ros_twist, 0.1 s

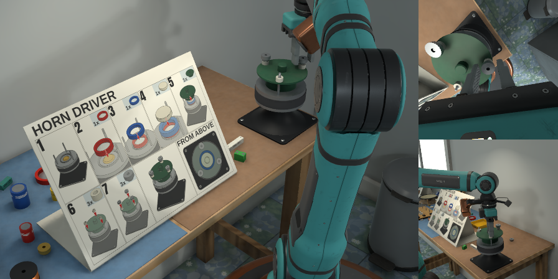R 352 -238 182, 0 0 -100, -29 -96 0, 33. Base. Camera -501 712 818, 65 -50 -58, -61 -79 0

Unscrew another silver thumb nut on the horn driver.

twist: {linear: {x: 0.000, y: 0.000, z: 0.000}, angular: {x: 0.00, y: 0.00, z: 0.00}}
gripper: {position: 0.033}
cmd_vel: {linear: {x: 0.000, y: 0.000}, angular: {z: 0.00}}
